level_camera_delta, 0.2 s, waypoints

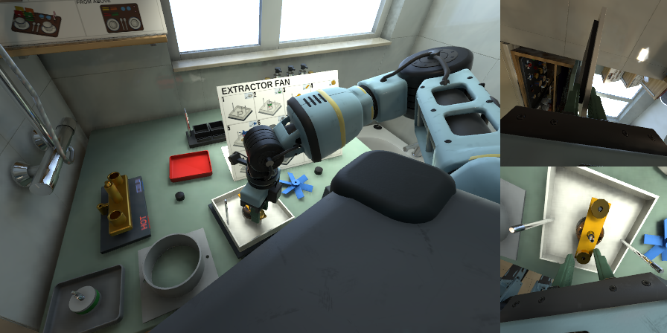R 25 488 347, 0 100 -1, 49 1 87, 36. L -417 534 -182, -16 0 99, -1 -100 0, 16. Base. Head -39 43. Camera 557, 0 69 73, 100 0 0

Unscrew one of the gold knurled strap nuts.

R500500500500554499500 L500500500501500500484 B500500500
